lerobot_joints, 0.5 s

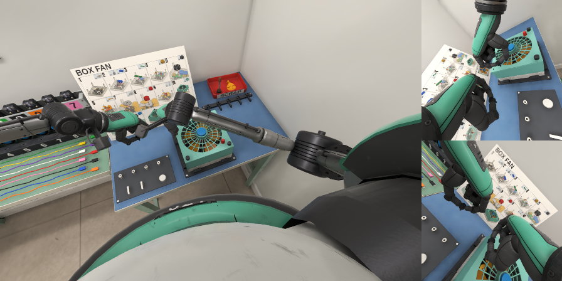R joints 32 21 -58 108 14 -77 42, 425 34 953, 0 1 -100, 93 37 1, 3, tips 18 34 106, 18 58 108, 7 45 63, -10 42 56, -22 41 51. L joints 88 61 -116 112 78 -27 0, 421 148 951, -1 0 -100, -59 81 0, 3, tips 18 -33 106, 19 -58 109, 7 -44 63, -10 -42 56, -22 -42 51. Torso joints 392. Base. Head -15 59. Camera 72 -18 1434, 49 -13 -86, -26 -97 0
{"right_j1.pos": 32.1, "right_j2.pos": 20.7, "right_j3.pos": -58.3, "right_j4.pos": 108.0, "right_j5.pos": 13.8, "right_j6.pos": -76.9, "right_j7.pos": 42.0, "right_grip.pos": 3, "right_thumb_x.pos": 17.5, "right_thumb_y.pos": 33.6, "right_thumb_z.pos": 106.3, "right_index_x.pos": 18.2, "right_index_y.pos": 58.2, "right_index_z.pos": 108.5, "right_middle_x.pos": 6.7, "right_middle_y.pos": 45.1, "right_middle_z.pos": 62.8, "right_ring_x.pos": -10.1, "right_ring_y.pos": 42.0, "right_ring_z.pos": 56.4, "right_little_x.pos": -21.8, "right_little_y.pos": 41.3, "right_little_z.pos": 50.9, "left_j1.pos": 87.9, "left_j2.pos": 60.6, "left_j3.pos": -116.0, "left_j4.pos": 111.7, "left_j5.pos": 77.8, "left_j6.pos": -27.5, "left_j7.pos": 0.1, "left_grip.pos": 3, "left_thumb_x.pos": 17.7, "left_thumb_y.pos": -33.3, "left_thumb_z.pos": 106.4, "left_index_x.pos": 19.1, "left_index_y.pos": -57.8, "left_index_z.pos": 108.9, "left_middle_x.pos": 6.6, "left_middle_y.pos": -44.4, "left_middle_z.pos": 63.2, "left_ring_x.pos": -10.3, "left_ring_y.pos": -41.9, "left_ring_z.pos": 56.2, "left_little_x.pos": -21.8, "left_little_y.pos": -41.8, "left_little_z.pos": 51.4, "t1.pos": 391.7, "forward.pos": 0.0, "left.pos": 0.0, "turn_left.pos": 0.0, "pan.pos": -15.0, "tilt.pos": 58.7}

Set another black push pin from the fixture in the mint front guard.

{"right_j1.pos": 31.7, "right_j2.pos": 35.9, "right_j3.pos": -49.2, "right_j4.pos": 108.0, "right_j5.pos": 28.0, "right_j6.pos": -67.4, "right_j7.pos": 31.8, "right_grip.pos": 0, "right_thumb_x.pos": 19.5, "right_thumb_y.pos": 49.4, "right_thumb_z.pos": 97.7, "right_index_x.pos": 22.2, "right_index_y.pos": 41.2, "right_index_z.pos": 96.6, "right_middle_x.pos": 6.7, "right_middle_y.pos": 44.4, "right_middle_z.pos": 63.2, "right_ring_x.pos": -10.6, "right_ring_y.pos": 41.6, "right_ring_z.pos": 56.9, "right_little_x.pos": -21.4, "right_little_y.pos": 41.3, "right_little_z.pos": 50.8, "left_j1.pos": 86.1, "left_j2.pos": 38.4, "left_j3.pos": -112.9, "left_j4.pos": 97.3, "left_j5.pos": 73.8, "left_j6.pos": -28.4, "left_j7.pos": 13.8, "left_grip.pos": 0, "left_thumb_x.pos": 19.7, "left_thumb_y.pos": -49.2, "left_thumb_z.pos": 97.8, "left_index_x.pos": 21.8, "left_index_y.pos": -40.2, "left_index_z.pos": 97.0, "left_middle_x.pos": 6.6, "left_middle_y.pos": -44.6, "left_middle_z.pos": 63.2, "left_ring_x.pos": -10.5, "left_ring_y.pos": -42.2, "left_ring_z.pos": 56.0, "left_little_x.pos": -21.4, "left_little_y.pos": -41.6, "left_little_z.pos": 51.4, "t1.pos": 391.9, "forward.pos": -0.2, "left.pos": 0.2, "turn_left.pos": 0.0, "pan.pos": -14.9, "tilt.pos": 58.7}
